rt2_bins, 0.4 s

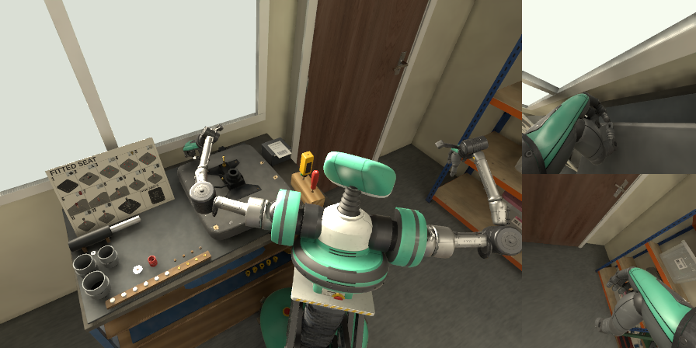R 491 -430 1015, -3 -14 -99, 99 -14 -1, 62, tips 15 9 124, 21 85 126, 4 86 125, -12 86 122, -28 87 110. L 473 694 857, -8 7 -99, -30 -95 -4, 5, tips 18 -33 106, 18 -60 108, 6 -44 64, -10 -41 58, -22 -41 52. Base. Camera -605 170 1914, 70 13 -71, 20 -98 2

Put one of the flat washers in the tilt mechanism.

0 128 128 128 128 128 128 90 128 128 128 128 128 128 128 128 128 128 128 128 128 128 128 118 111 132 127 128 70 253 128 128 128 128 128 128 128 128 128 128 128 128 128 128 128 128 128 128
